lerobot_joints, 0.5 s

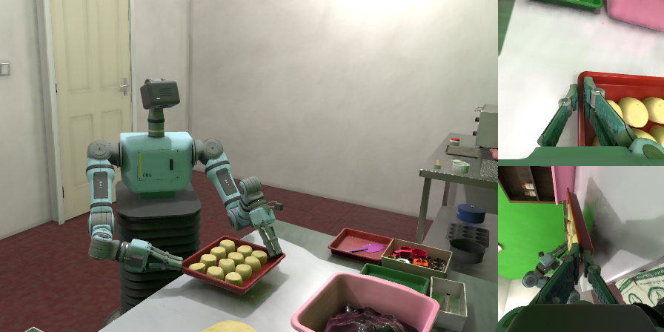R joints 44 0 60 74 -83 17, 547 7 77, 19 95 -24, -6 -24 -97, 5. L joints 35 17 111 2 -111 -136, 509 344 77, 55 27 -79, 67 -70 22, 10. Torso joints 176. Camera 1887 -175 781, -92 28 -27, 27 96 4
{"right_j1.pos": 43.9, "right_j2.pos": 0.0, "right_j3.pos": 60.0, "right_j4.pos": 73.5, "right_j5.pos": -82.8, "right_j6.pos": 16.8, "right_grip.pos": 4, "left_j1.pos": 34.8, "left_j2.pos": 17.4, "left_j3.pos": 110.6, "left_j4.pos": 1.8, "left_j5.pos": -110.8, "left_j6.pos": -136.3, "left_grip.pos": 8, "t1.pos": 176.3}

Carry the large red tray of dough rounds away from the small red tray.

{"right_j1.pos": 41.5, "right_j2.pos": 2.4, "right_j3.pos": 54.4, "right_j4.pos": 76.0, "right_j5.pos": -81.3, "right_j6.pos": 8.6, "right_grip.pos": 0, "left_j1.pos": 28.7, "left_j2.pos": 12.6, "left_j3.pos": 110.6, "left_j4.pos": -2.5, "left_j5.pos": -105.2, "left_j6.pos": -136.6, "left_grip.pos": 0, "t1.pos": 176.4}
